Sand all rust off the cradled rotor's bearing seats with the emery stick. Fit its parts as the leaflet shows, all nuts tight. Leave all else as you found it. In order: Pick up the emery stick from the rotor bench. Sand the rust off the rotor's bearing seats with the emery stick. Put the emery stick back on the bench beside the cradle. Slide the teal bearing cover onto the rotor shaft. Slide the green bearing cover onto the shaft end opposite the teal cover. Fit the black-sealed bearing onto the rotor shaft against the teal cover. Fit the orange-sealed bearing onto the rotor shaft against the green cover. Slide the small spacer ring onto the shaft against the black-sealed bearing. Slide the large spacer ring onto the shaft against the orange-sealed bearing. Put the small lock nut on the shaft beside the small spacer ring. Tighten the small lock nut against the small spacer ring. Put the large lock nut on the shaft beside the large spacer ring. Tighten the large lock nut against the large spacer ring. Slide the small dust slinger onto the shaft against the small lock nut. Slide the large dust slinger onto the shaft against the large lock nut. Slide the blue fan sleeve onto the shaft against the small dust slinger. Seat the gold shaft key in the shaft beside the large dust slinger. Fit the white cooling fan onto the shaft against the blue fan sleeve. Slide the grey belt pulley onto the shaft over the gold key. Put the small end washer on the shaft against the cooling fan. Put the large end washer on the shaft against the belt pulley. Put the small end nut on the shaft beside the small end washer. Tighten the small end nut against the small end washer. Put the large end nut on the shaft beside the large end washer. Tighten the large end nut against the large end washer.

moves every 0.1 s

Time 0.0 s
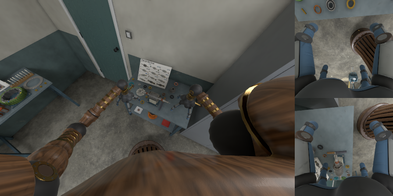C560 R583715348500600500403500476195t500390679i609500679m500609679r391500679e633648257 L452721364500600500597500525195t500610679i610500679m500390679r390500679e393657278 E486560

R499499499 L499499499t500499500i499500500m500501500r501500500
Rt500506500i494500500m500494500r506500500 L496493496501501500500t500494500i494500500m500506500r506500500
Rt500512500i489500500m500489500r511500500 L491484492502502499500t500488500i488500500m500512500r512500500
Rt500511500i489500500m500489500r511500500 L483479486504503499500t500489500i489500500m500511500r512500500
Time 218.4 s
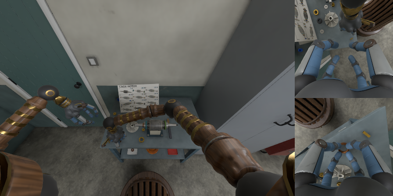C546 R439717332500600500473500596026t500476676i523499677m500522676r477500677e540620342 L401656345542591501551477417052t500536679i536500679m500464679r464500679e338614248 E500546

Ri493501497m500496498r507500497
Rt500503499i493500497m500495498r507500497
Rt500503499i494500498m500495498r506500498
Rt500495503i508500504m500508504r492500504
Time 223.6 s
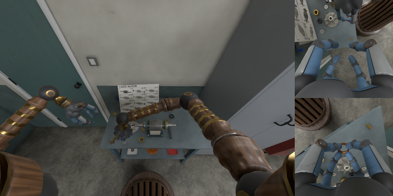C546 R454705332483598497472498596024t500478675i523499676m500521675r476499676e566611348 L401657345542591501551477417052t500536679i536500679m500464679r464500679e338614247 E500546

R544481500495499513500e576503488
R544482500496499514500e576502481
R544483500497500514500e574500476
R545485501497500513500e572501470
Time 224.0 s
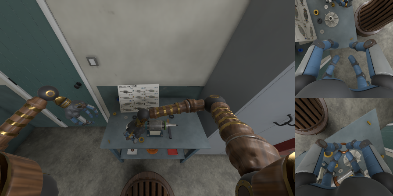C546 R469698332465593492472498596024t500478675i523499676m500521675r476499676e600611341 L400657345542591501551477417052t500536679i536500679m500464679r464500679e338615247 E500546

R545487502497500513500e568500465
R546488502497500513500e565497461
R548489503498501513500e562495456
R549490503498501513500e558494452
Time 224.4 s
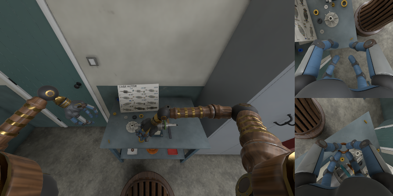C546 R488692333447584489473496596024t500478675i523499676m500521675r476499676e630610323 L400657345542591501551477417052t500536679i536500679m500464679r464500679e338614247 E500546

R551491503498501513500e553495447
R552492504499501514500e548500441
R553493505499502514500e541506436
R553495505498502514500
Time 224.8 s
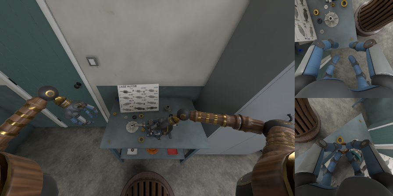C546 R512687336429570489477492597024t500478675i523499676m500521675r476499676e652610297 L400657345542591501551477417052t500536679i536500679m500464679r464500679e337615247 E500546

R554496505498502514500
R555497506499502514500
R555498507499502514500
R554500507499503514500e499525451
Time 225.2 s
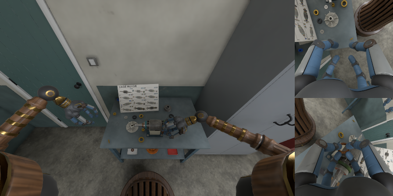C546 R535685339416553491483489598024t500478675i523499676m500521675r476499676e659621267 L400657345542591501551477417052t500536679i536500679m500464679r464500679e337615248 E500546

R554502509499503514500
R554504510499502515500
R552507512499501516500e484528486
R549512515499501517500e482527500
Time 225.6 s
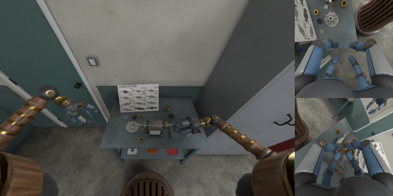C546 R558686345405532495490487599024t500478675i523499676m500521675r476499676e655632253 L400657345542591501551477417052t500536679i536500679m500464679r464500679e337614248 E500546

R541520519499502517500e478530514
R532526522500502517500e473531526
R520527522500501515500
R511526520500501512500
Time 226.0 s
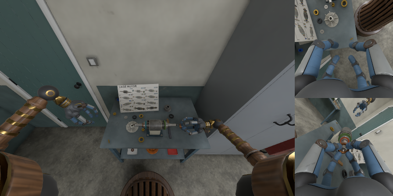C546 R573695354400508498497485599024t500478675i523499676m500521675r476499676e644644261 L400657345542591501551477417052t500536679i536500679m500464679r464500679e337614248 E500546

R501518513500500508500
R495508505500500504500e485512513
Re492507503
R497499499
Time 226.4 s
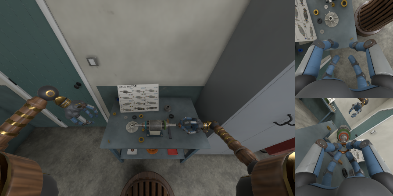C546 R573699358400499499499485599024t500478675i523499676m500521675r476499676e637650267 L400657345542591501551477417052t500536679i536500679m500464679r464500679e337614247 E500546

hold
hold
R500500499
hold
